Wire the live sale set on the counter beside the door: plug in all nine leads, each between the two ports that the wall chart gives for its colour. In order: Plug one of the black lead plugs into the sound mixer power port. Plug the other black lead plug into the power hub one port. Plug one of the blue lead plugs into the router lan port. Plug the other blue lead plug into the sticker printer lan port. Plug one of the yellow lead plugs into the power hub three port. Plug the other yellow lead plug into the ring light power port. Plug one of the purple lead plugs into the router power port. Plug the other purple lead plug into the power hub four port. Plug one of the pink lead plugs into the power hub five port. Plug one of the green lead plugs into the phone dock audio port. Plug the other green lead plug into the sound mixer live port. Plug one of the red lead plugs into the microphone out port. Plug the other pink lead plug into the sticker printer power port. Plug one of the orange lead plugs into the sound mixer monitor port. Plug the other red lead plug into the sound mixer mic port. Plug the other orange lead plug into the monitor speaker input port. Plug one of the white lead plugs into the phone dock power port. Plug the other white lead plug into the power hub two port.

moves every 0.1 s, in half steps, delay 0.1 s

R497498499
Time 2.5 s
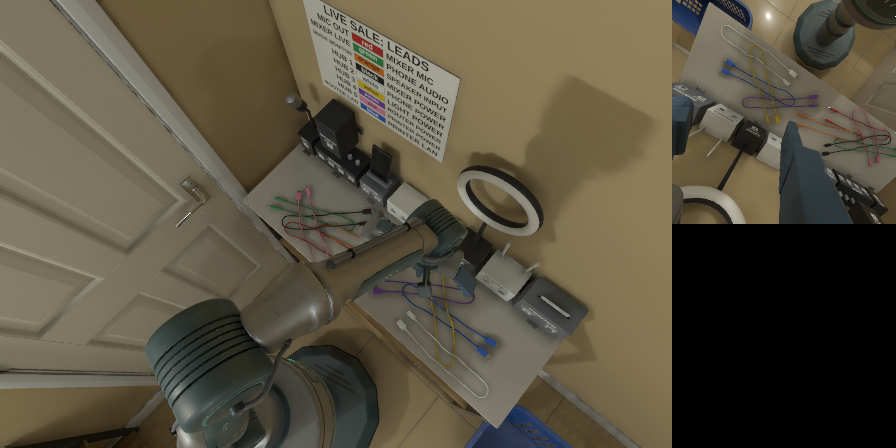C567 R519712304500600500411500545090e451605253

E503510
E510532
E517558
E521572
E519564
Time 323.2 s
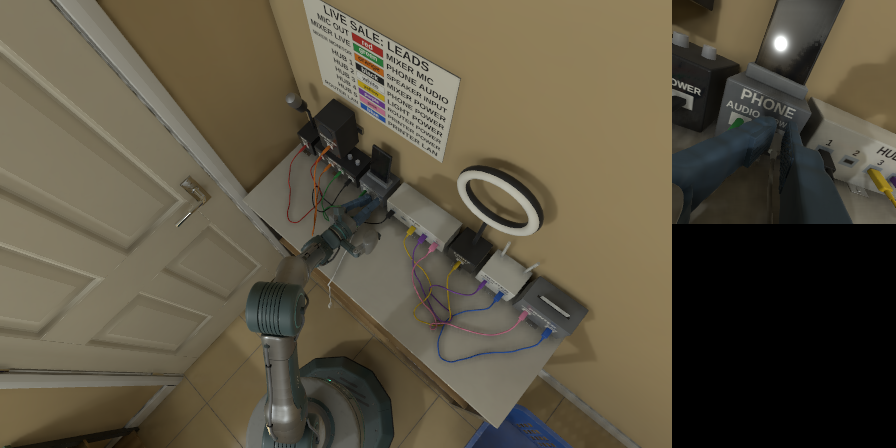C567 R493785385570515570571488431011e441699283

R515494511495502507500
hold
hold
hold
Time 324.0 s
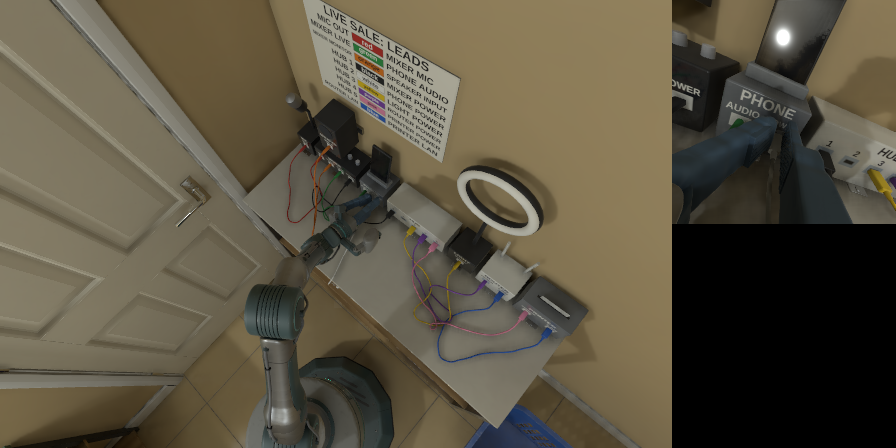C567 R493784385570520569571488431011e441697282

R501496496500500500500
hold
hold
hold
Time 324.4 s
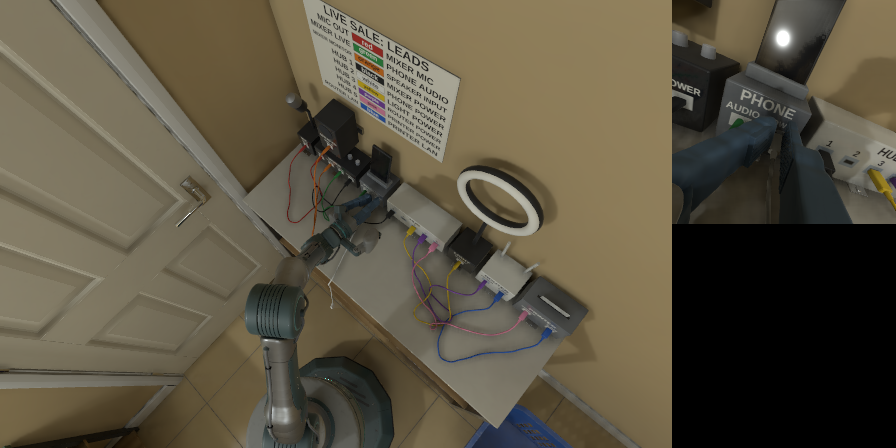C567 R493784385570519569572488431011e441697282

hold
hold
hold
hold
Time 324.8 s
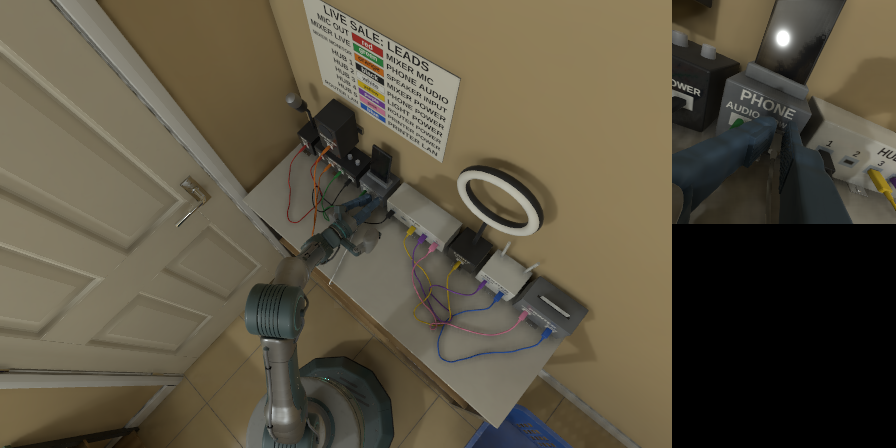C567 R493784385570519569572488431011e441697282

hold
hold
hold
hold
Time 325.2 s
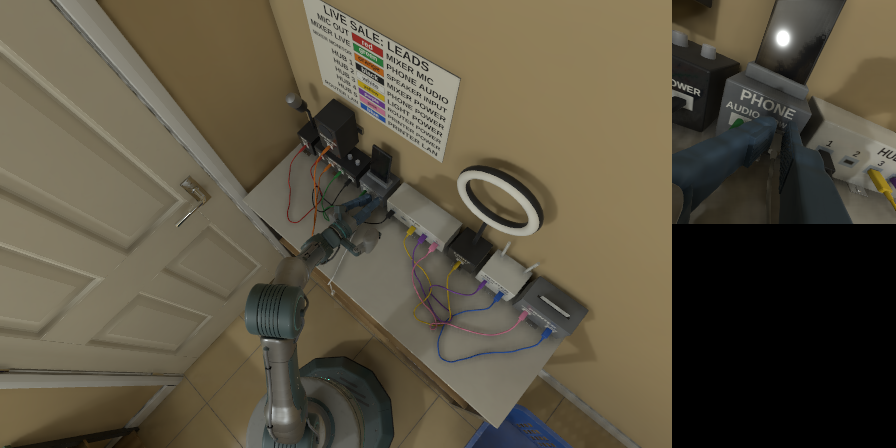C567 R493784385570519569572488431011e441697282

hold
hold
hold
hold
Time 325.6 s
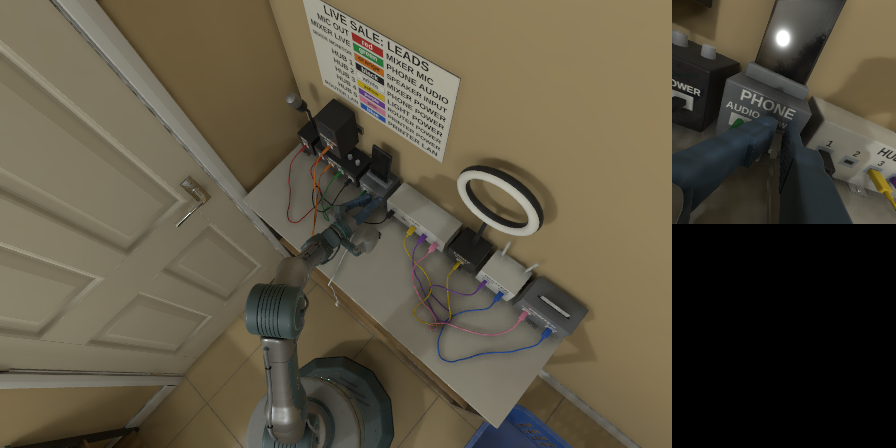C567 R493784385570519569572488431011e441697282

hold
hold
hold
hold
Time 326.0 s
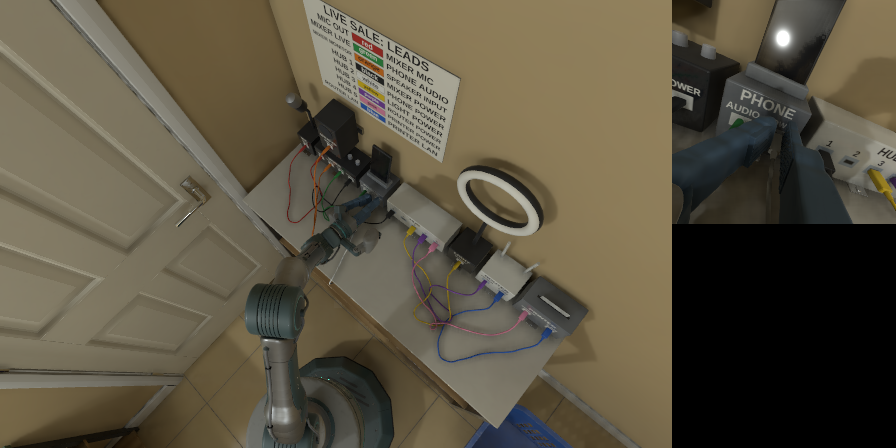C567 R493784385570519569572488431011e441697282

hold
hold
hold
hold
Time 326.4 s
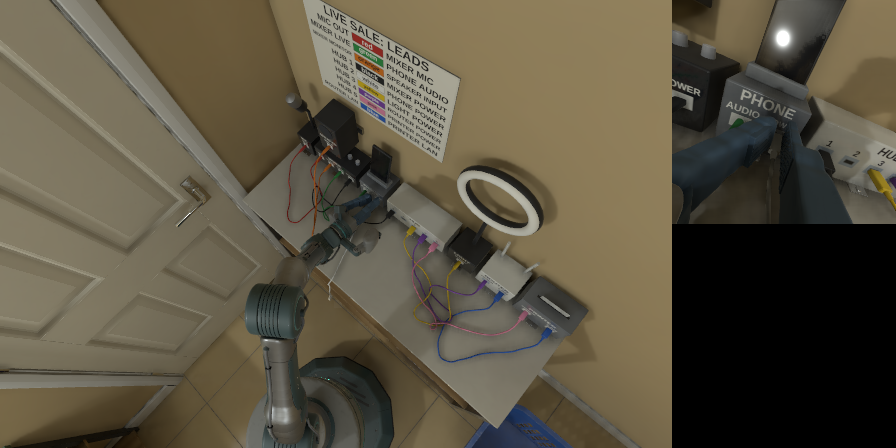C567 R493784385570519569572488431011e441697282

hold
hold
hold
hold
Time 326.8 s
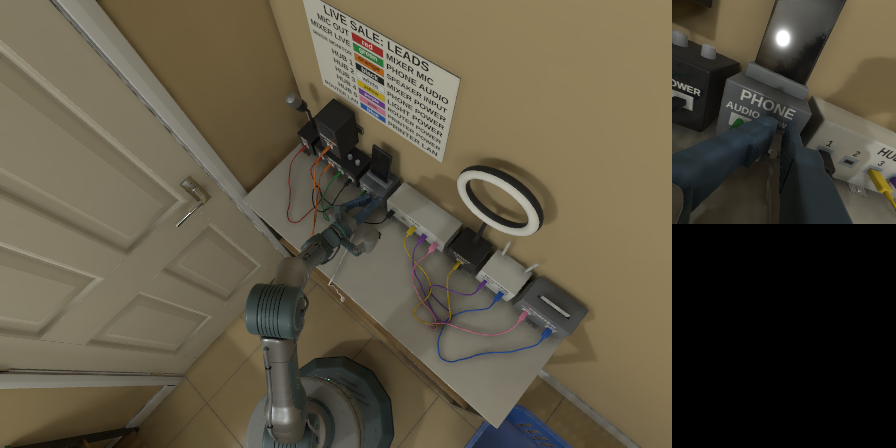C567 R493784385570519569572488431011e441697282

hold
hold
R501496496500500500510
R503494493500500500508
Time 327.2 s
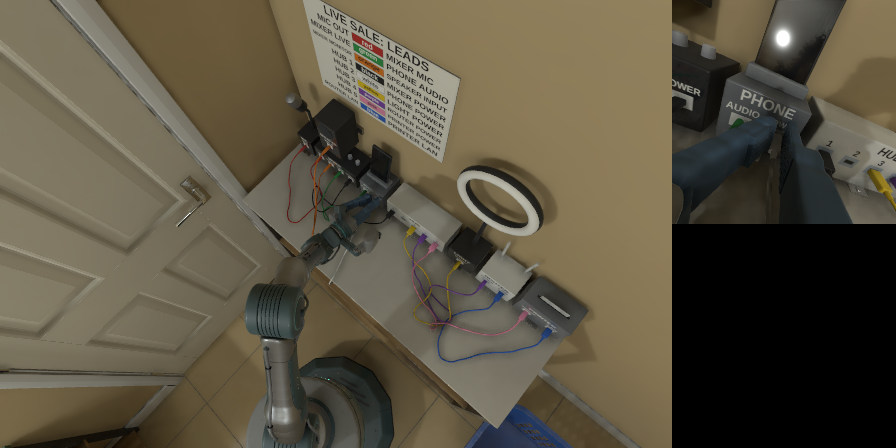C567 R493784385570519569572488431011e441697282

R500484490
R495474487
R487464486
R488458482498500500500
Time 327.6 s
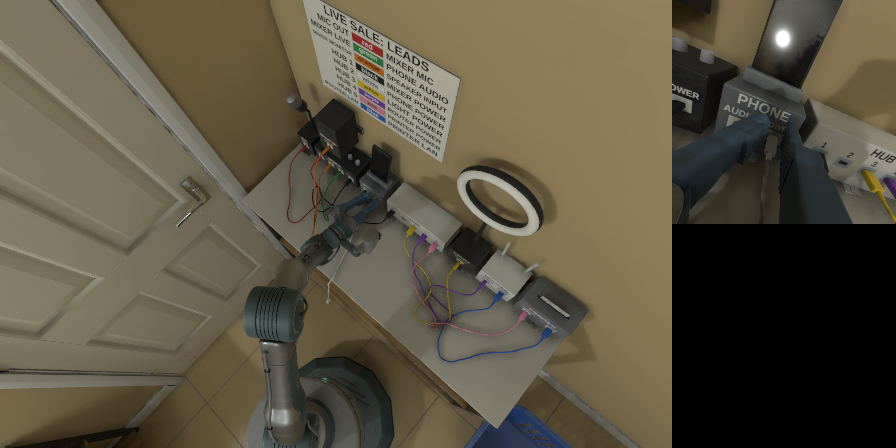C567 R493782383570519569572488431019e441695280

R495456477490498502500
R504462471480494504500
R511472461471488506500
R513478451465484506540
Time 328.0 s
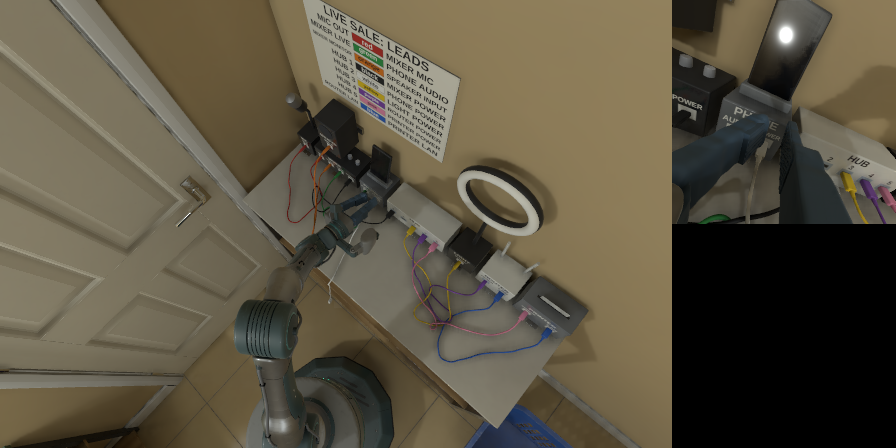C567 R491774379568525569573484434019e440688270

R513482443465480508540
R515484440467478508540
R516486434471478509530
R517484431473476510500
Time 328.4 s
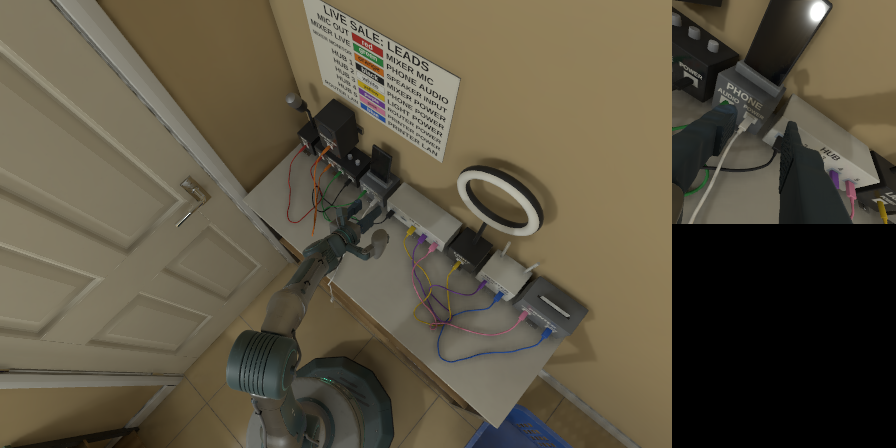C567 R494771368557545569582473450059e442680253

R517486427476474509500
R518486426480474509500
R519490424484474510500
R519490423486474509500
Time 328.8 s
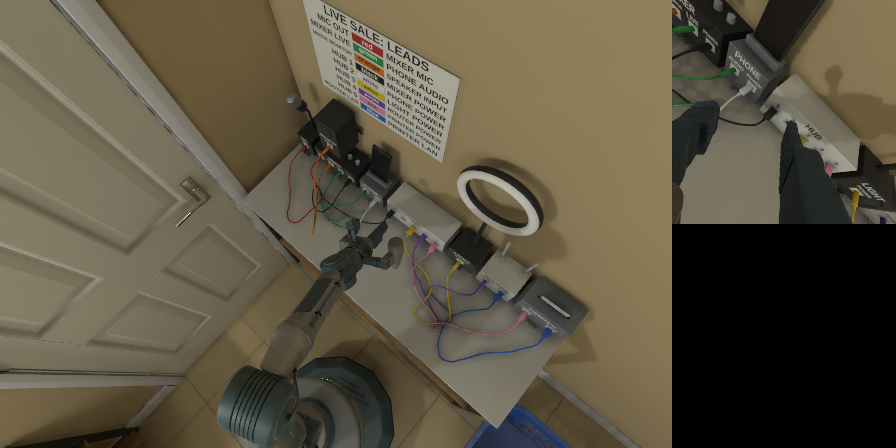C567 R498768354541560569591470471070e442675237

R520494419487474509500
R518494417491474507500
R519494420495474507500
R518494420497474508500
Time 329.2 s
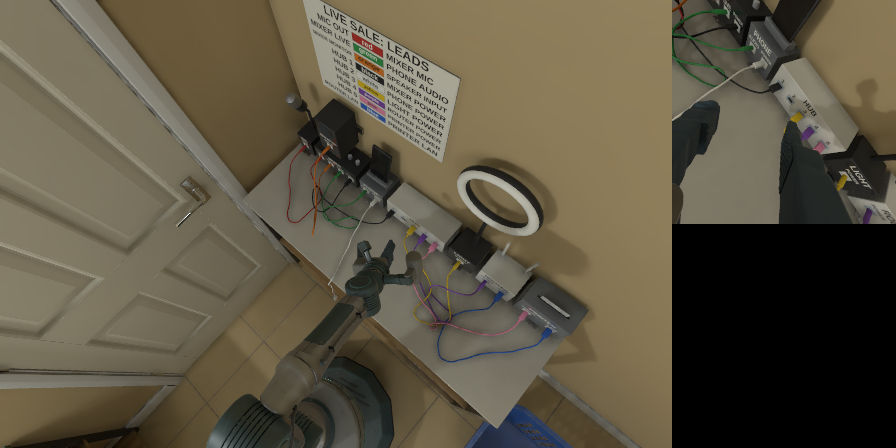C567 R502766337524567570596474492070e441673225

R518496422498474510500
R518494424500474508500
R518496426502474509500
R517496426505474510500
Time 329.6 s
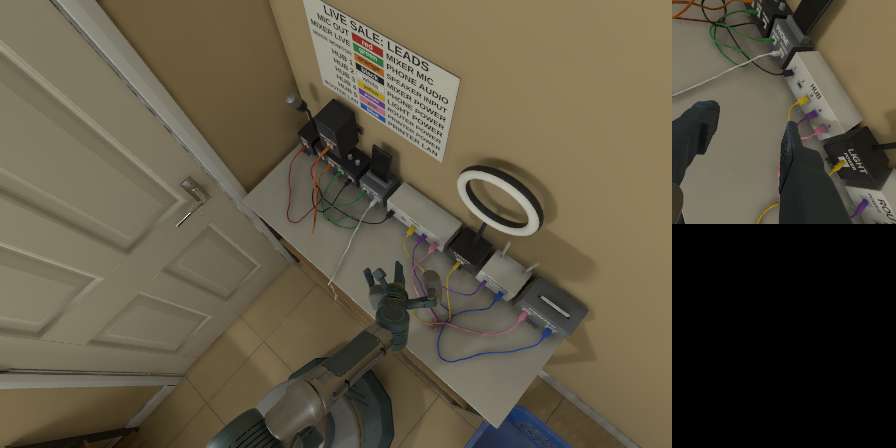C567 R506765321506569572597480511070e440672221

R517498430509474512500
R516498433513474511500
R514500438516474514500
R511500441522474515500
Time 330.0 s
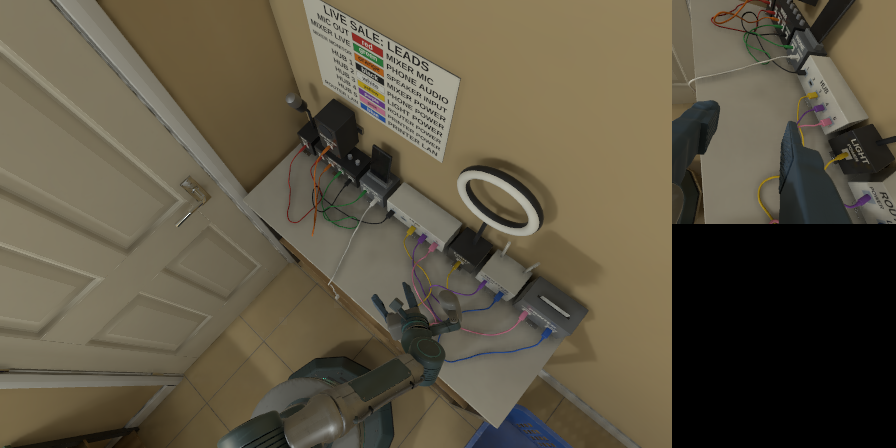C567 R509764306487564576595486529070e446673221

R510502448525472516500
R507502453529472517500
R506506463529472517500
R502510471528476517500
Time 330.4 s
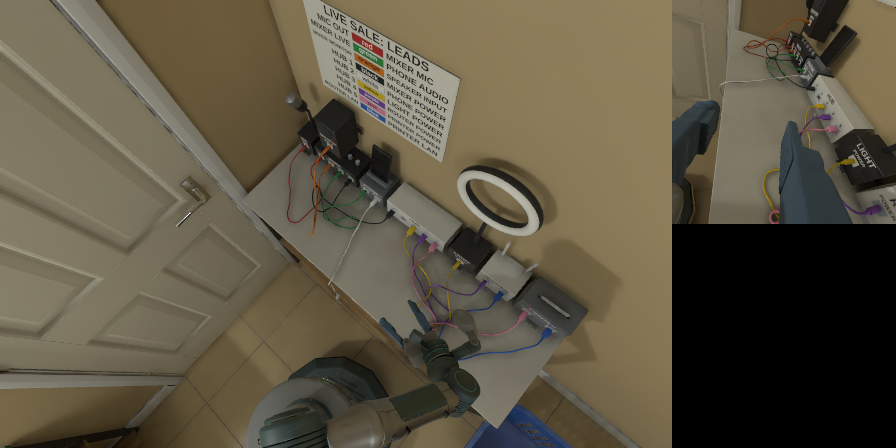C567 R512764295465547581589489544070e462676223

R499508483518486510500
R497504494507494504500
hold
hold
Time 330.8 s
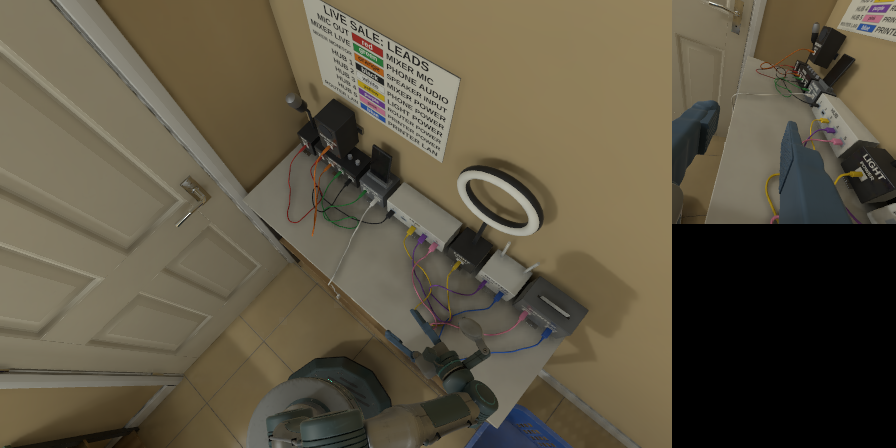C567 R512765291453533582584489553070e474681223

hold
hold
R494498500
R493500501
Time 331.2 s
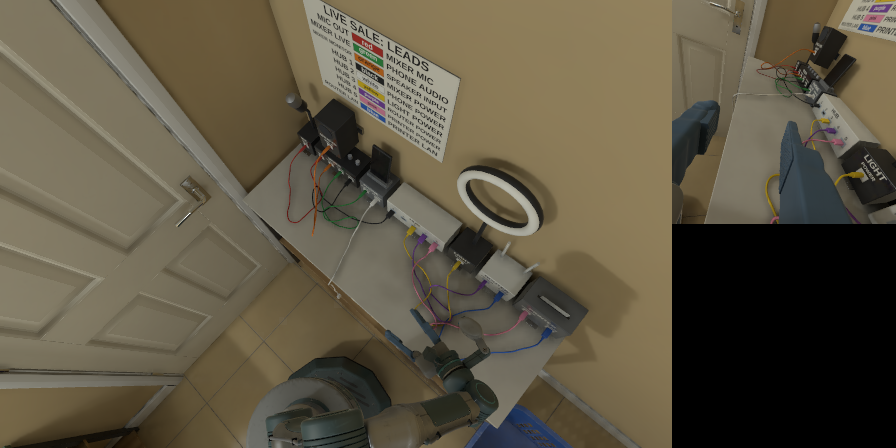C567 R512765291453533582584489553070e474681223

hold
R497498500
hold
hold
R492496512490520501475
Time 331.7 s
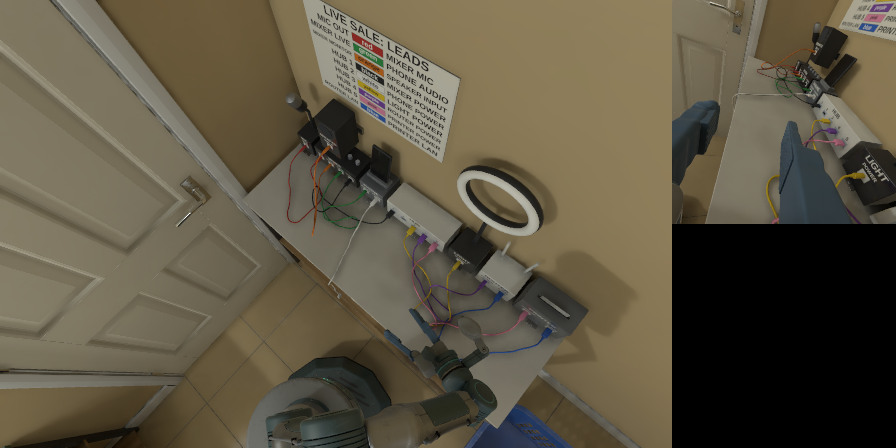C567 R512766291453533582584489553070e474681224

R486494523480538501500
R473494529477548504500
R473498530477552506500
R468500529479550507500
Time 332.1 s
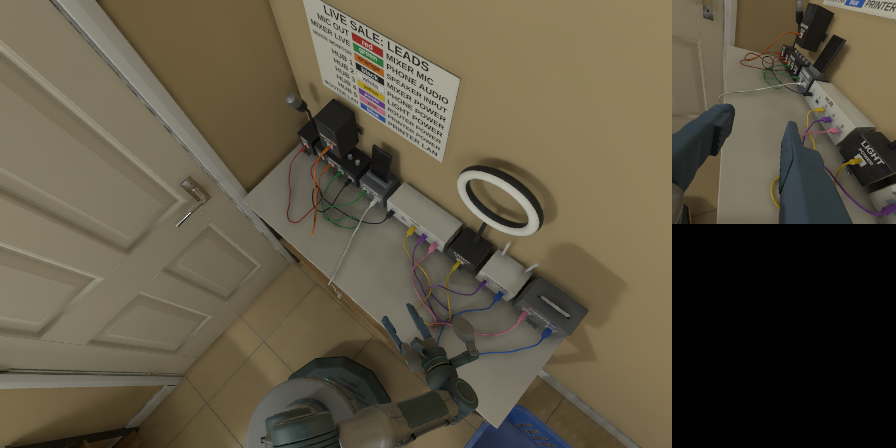C567 R509765296470541586594495534045e460676222

R462500530481546507500
R457502532485542508500
R453502530488540509500
R450500529489538511500
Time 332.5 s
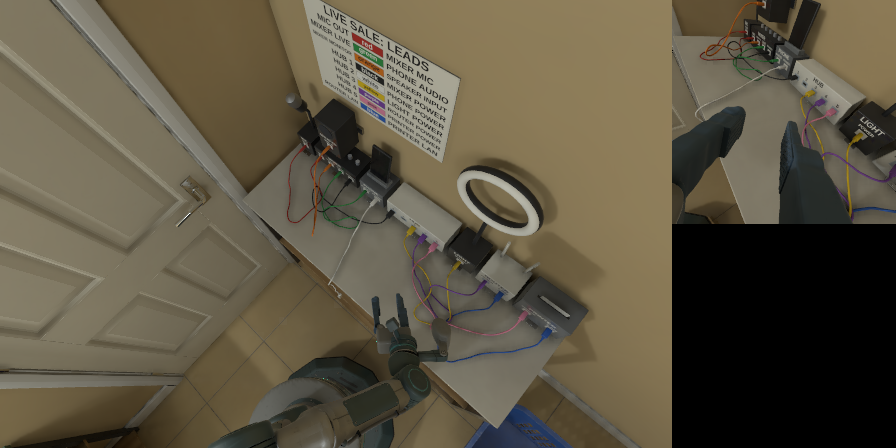C567 R502766303497552585600504501045e438672217

R446500529492536511500
R441502529495534512500
R440506528495532515500
R437506526494528516500
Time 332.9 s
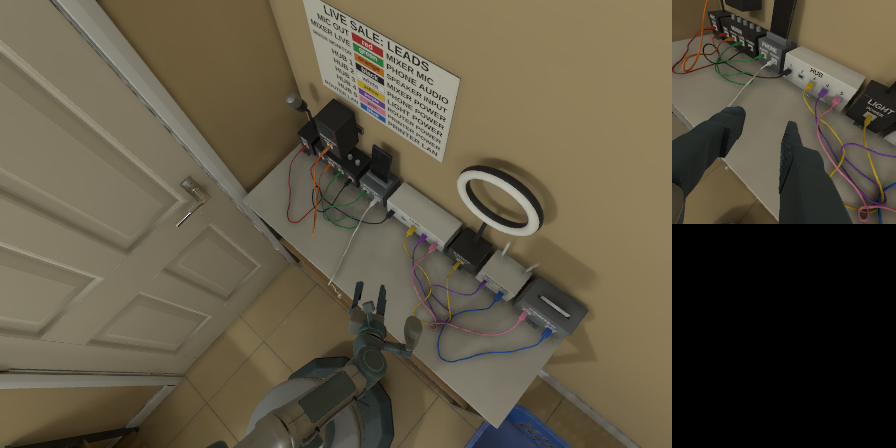C567 R491767309515557580596511474045e424673208

R439508526494528517500
R436510524494528516500
R438512521495526517500
R438514518495526515500
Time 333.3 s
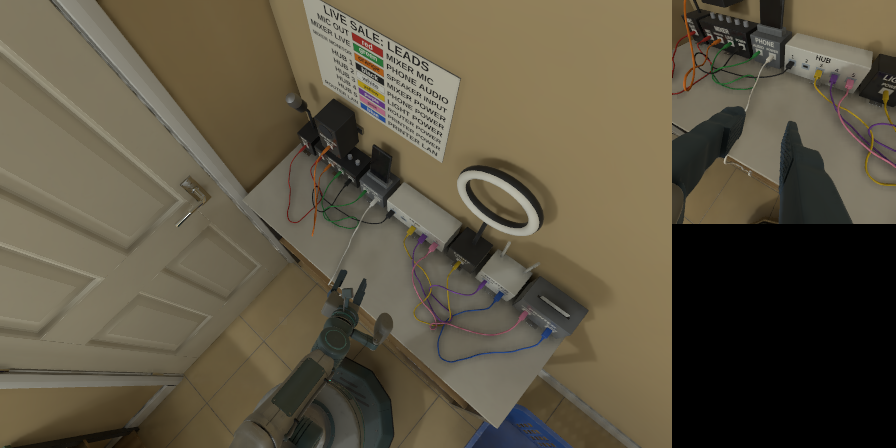C567 R479769315525563573586520453045e425674200

R440518517495528514500
R439522516494528510500
R438526516493530510500
R438528514492534509500
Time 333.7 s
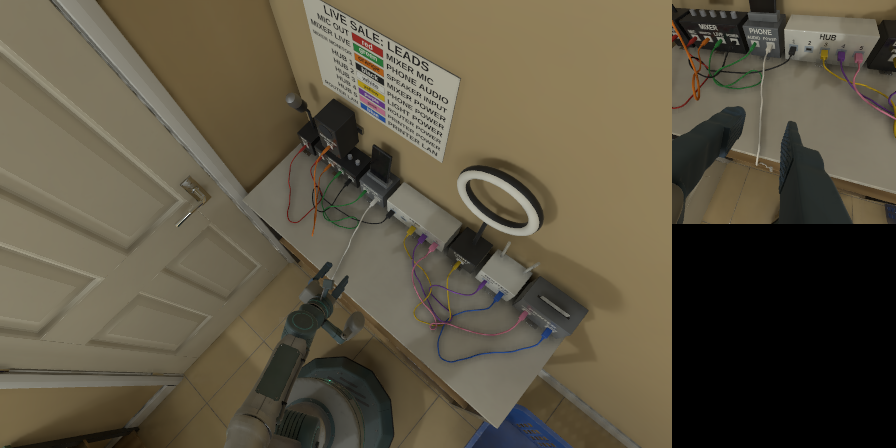C567 R466772319533569565572526436045e431673201

R439532508490536506500
R442536504488538501500
R445540502486540498500
R449546500485544494500
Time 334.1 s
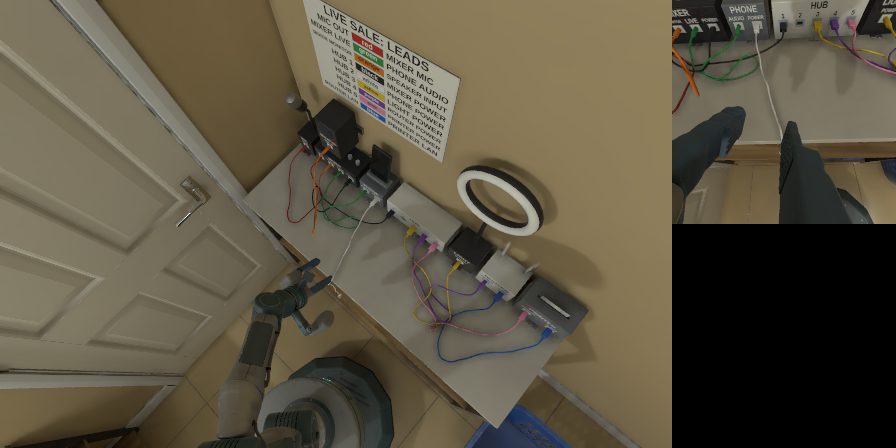C567 R453779321546574549551523417045e433672216

R455550496485546489500
R461556490484550482500
R468560488484550477500
R479560489484536480500
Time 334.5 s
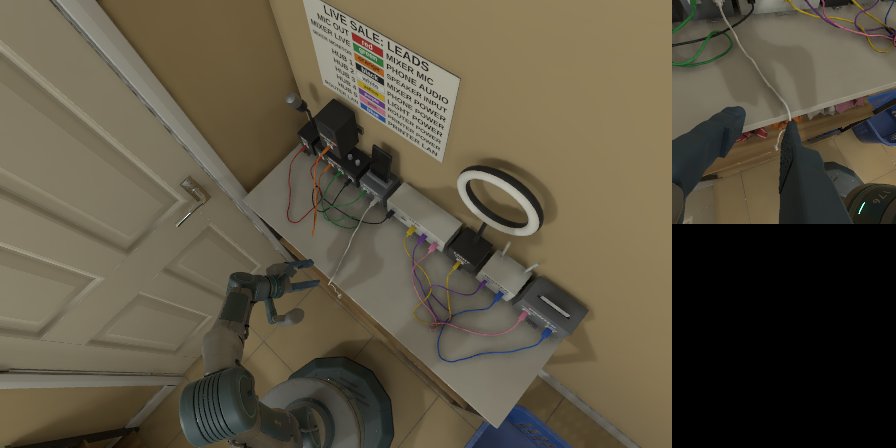C567 R443790321564573522521511403045e424676243

R488554493485520487500
R498532494
hold
R502496496500498500500
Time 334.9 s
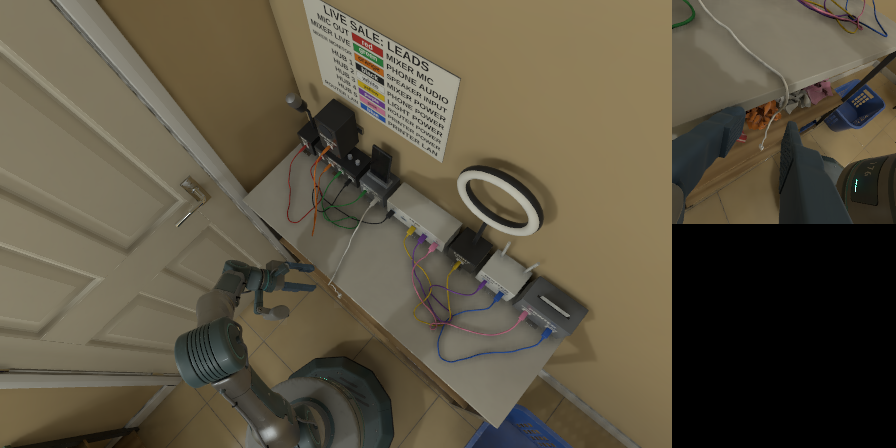C567 R440801320574567502504500400045e415685262

hold
R500498498500500500500
R502502498500498500483
R508518498500490500500
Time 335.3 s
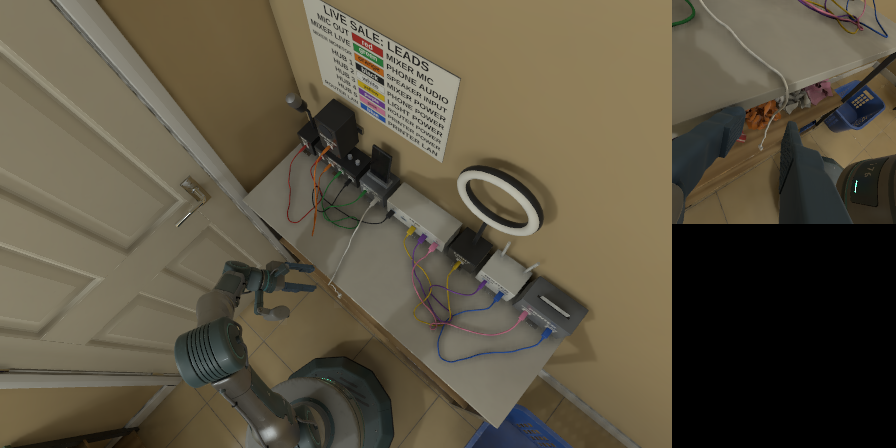C567 R440801319574567503504500400045e415685261

R514536499502480500500
R518546499502474500500
R516548498500472502500
R516548499500472502500
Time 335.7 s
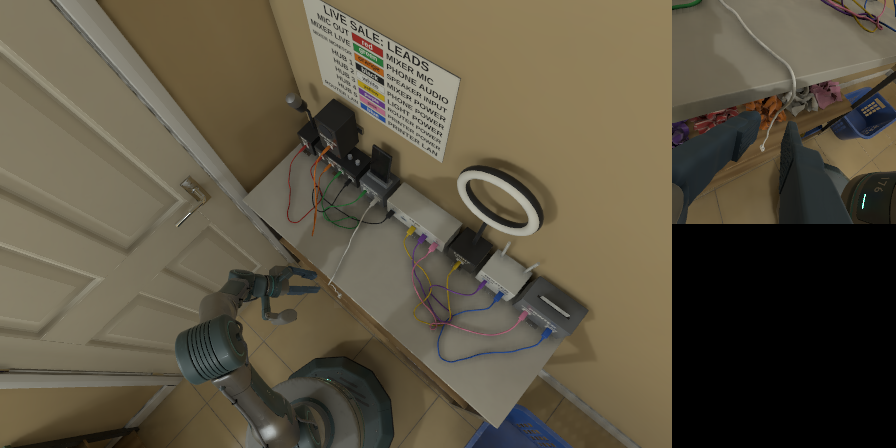C567 R442808320574566512516500401028e414686263

R516548500502474500500
R516560500502484501500
R518568502
R531556509
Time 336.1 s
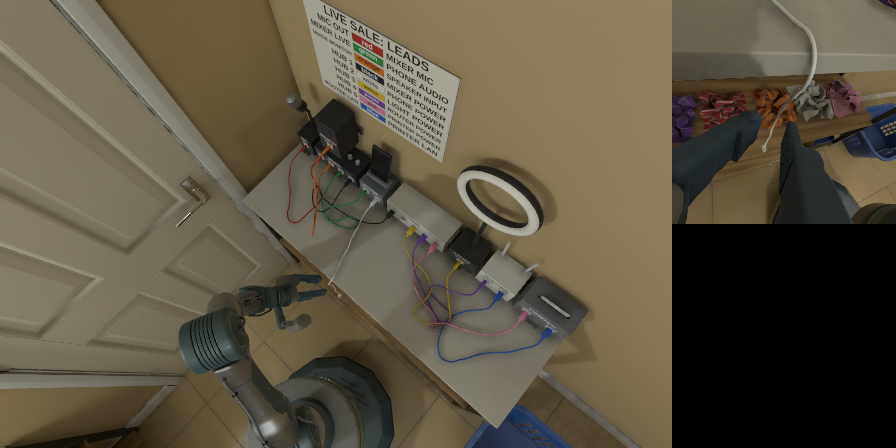C567 R446819320570567524532500405028e413690269

R540532512
R545510511
R537502511500498500472
R521498505
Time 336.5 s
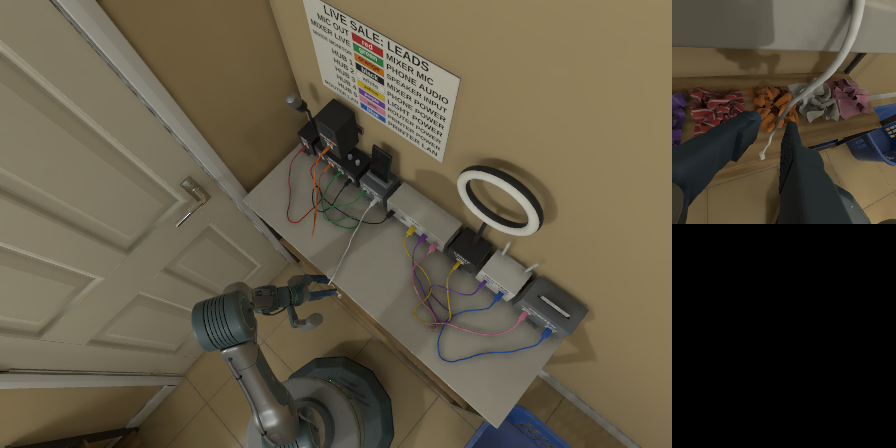C567 R453828322570567524532500405028e416695277

R506498500500500500500
hold
hold
hold
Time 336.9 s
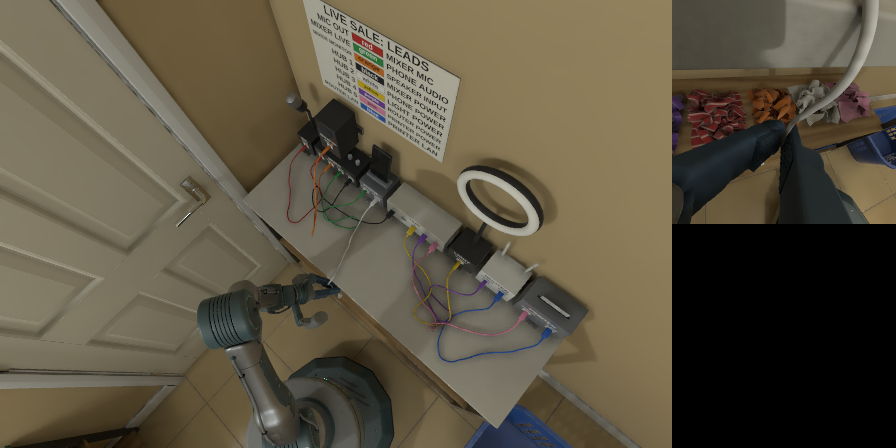C567 R456828323570567524533500406002e418695278

hold
hold
R503496497
hold
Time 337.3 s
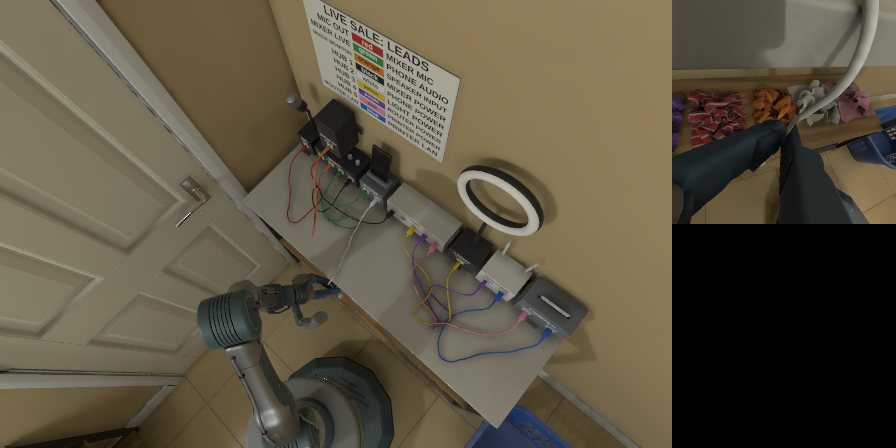C567 R456828323570567524533500406002e418695278

R503496497
hold
hold
hold
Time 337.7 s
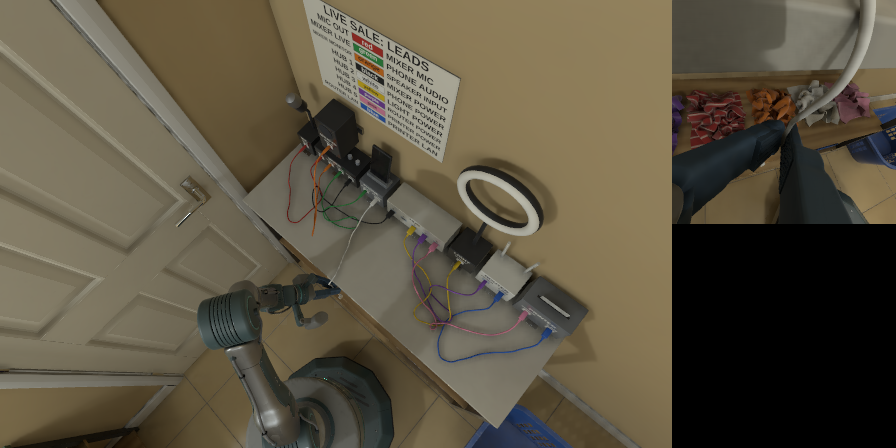C567 R456828323570567524533500406002e418695278

R489492490500506500500
R476482483500512500500
R467462478500518500500
R467440477500522500500
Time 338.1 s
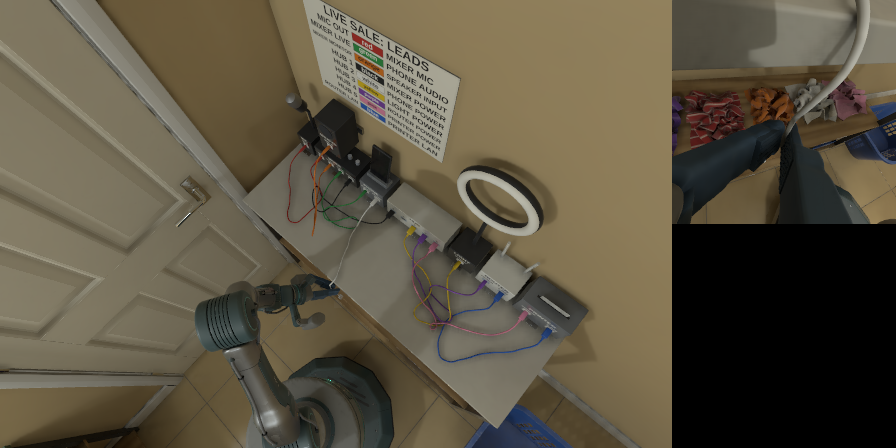C567 R454827322571567522529500404002e417694276

R470410479501524498500
R475388484501524496500
R485370491501522496500
R496360499499518496500
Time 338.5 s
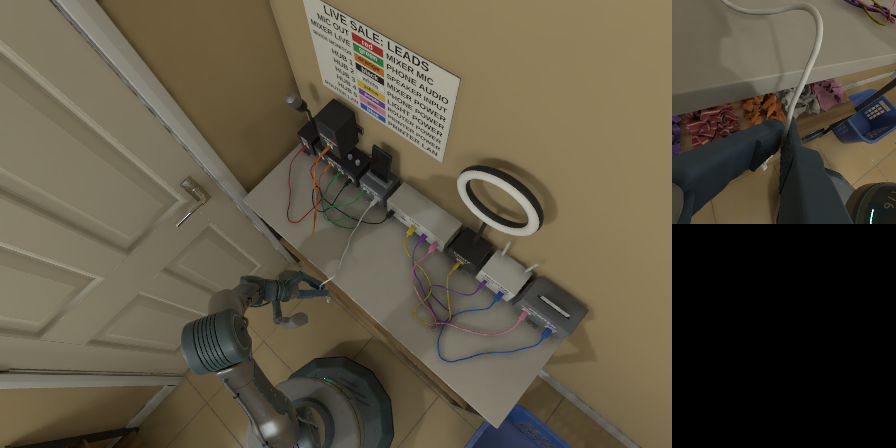C567 R447810318574566511514501401002e416686264

R507352507499512492500
R515352511501508490500
R521354513501504488500
R527356515501502488500
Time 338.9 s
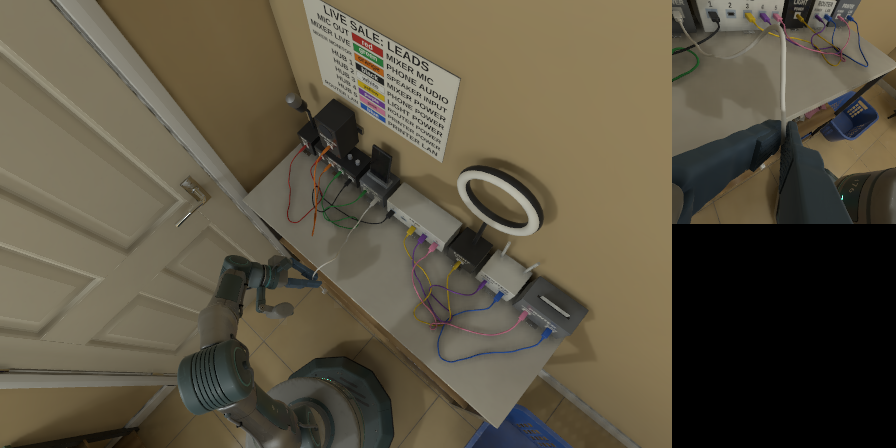C567 R448781319577563504505500400002e422678249

R535364516501500486500
R543374516501500484500
R555390519501500484500
R571408520501500486500
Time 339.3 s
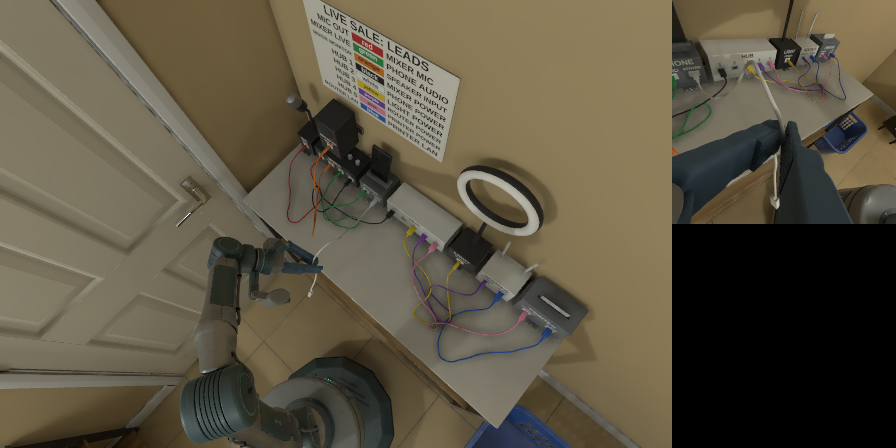C567 R454753323582557503504500400002e426675239

R595434513501500486500
R616458503503500488500
R627480494503500490500
R627496487500500492500
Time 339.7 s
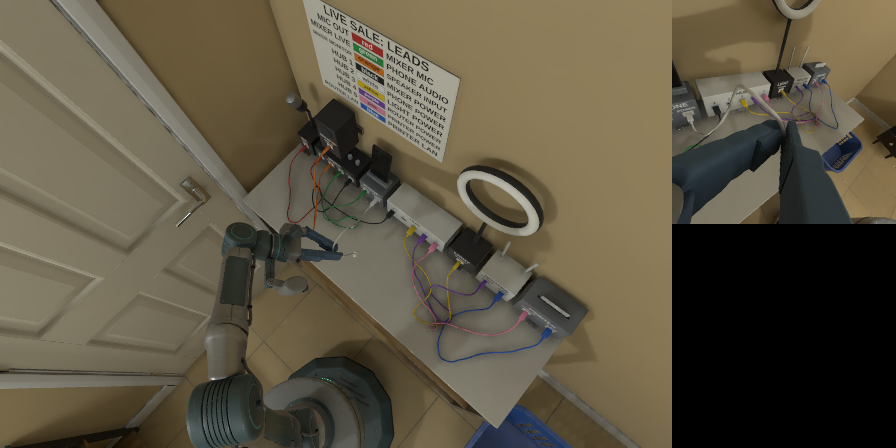C567 R473739326586550503504500400002e430674236

R609506487
R587508488
R561506491
R540504494
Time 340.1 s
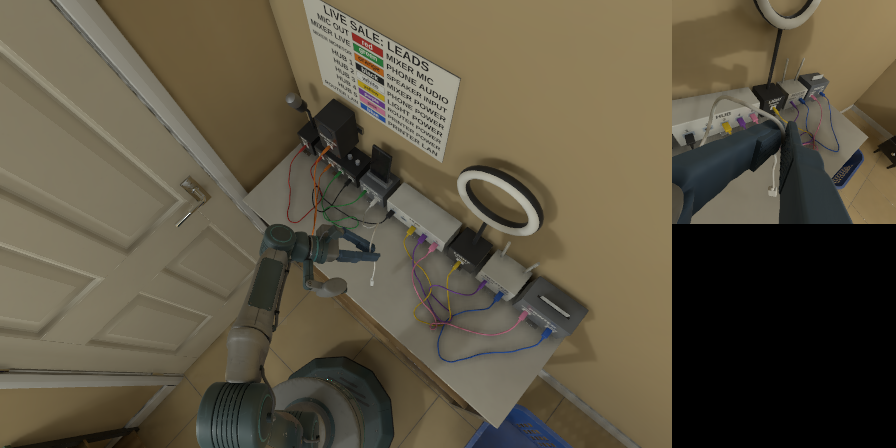C567 R495740324588548503503500400002e434674235

R520502495
hold
hold
hold
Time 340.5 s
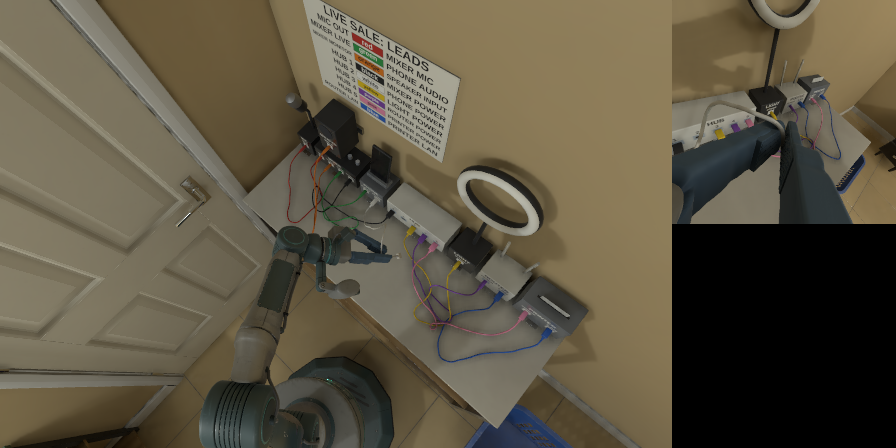C567 R501741324588547503504500400002e435674235

hold
hold
hold
hold
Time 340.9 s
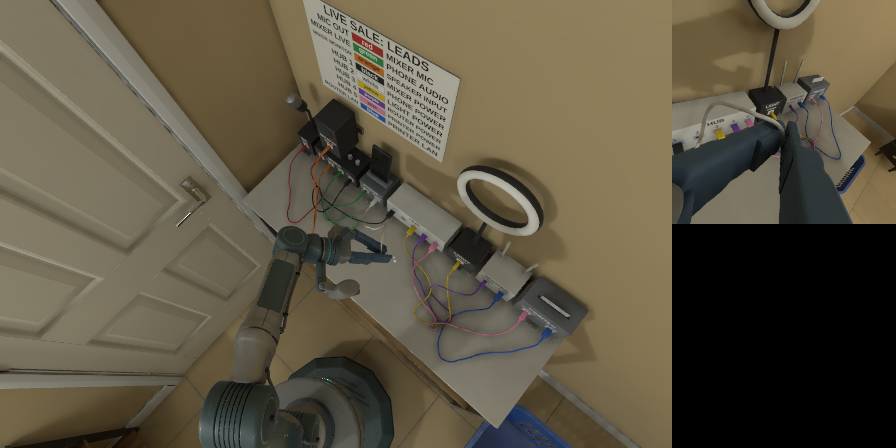C567 R501741324588547503504500400002e435674235

hold
hold
hold
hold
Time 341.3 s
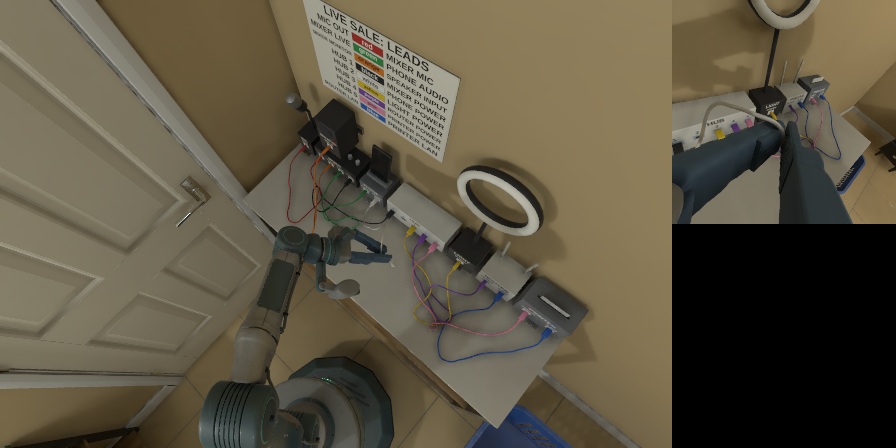C567 R501741324588547503504500400002e435674235

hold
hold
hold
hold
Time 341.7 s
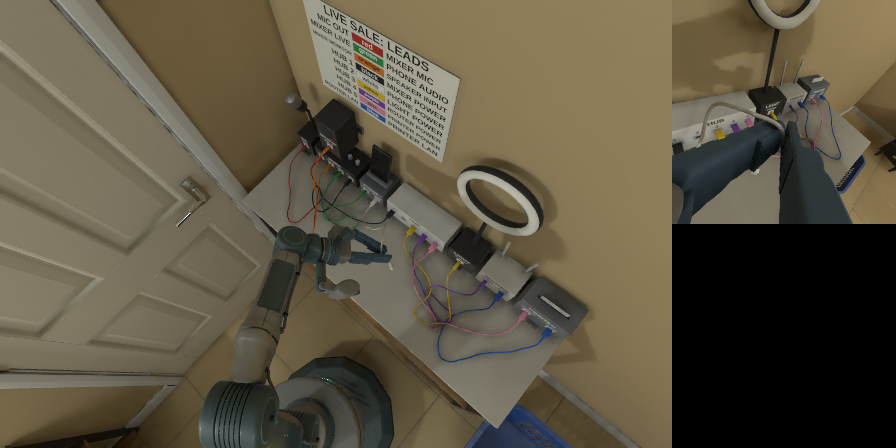C567 R501741324588547503504500400002e435674235

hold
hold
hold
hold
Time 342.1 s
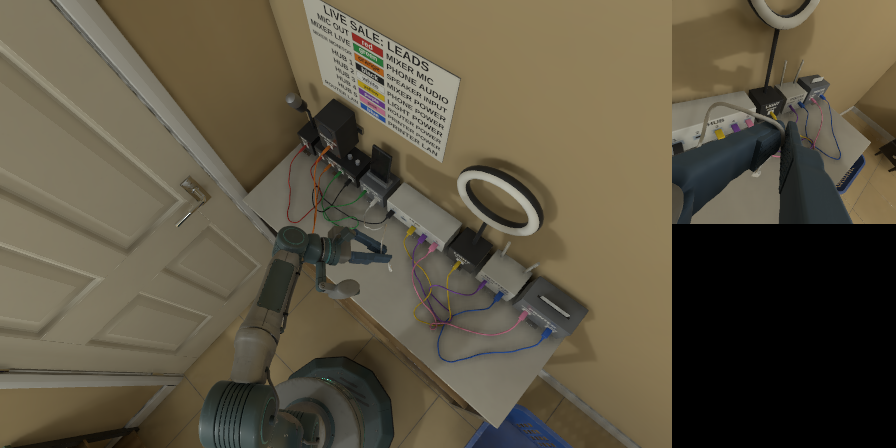C567 R501741324588547503504500400002e435674235

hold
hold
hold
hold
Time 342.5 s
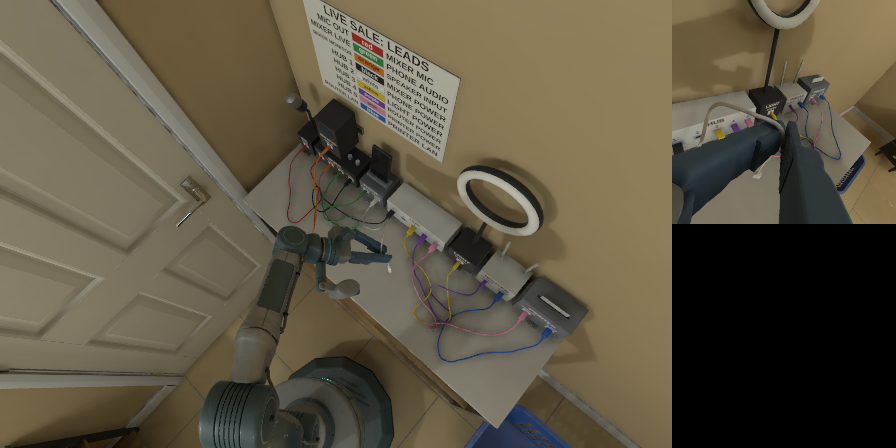C567 R501741324588547503504500400002e435674235

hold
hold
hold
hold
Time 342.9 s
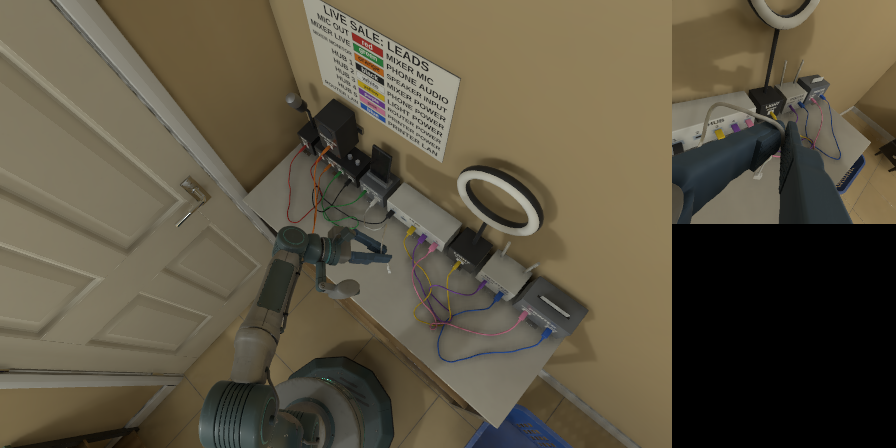C567 R501741324588547503504500400002e435674235

R492504502502520500500
R482510505502540498500
R474522510498550498500
R472526505498548498500
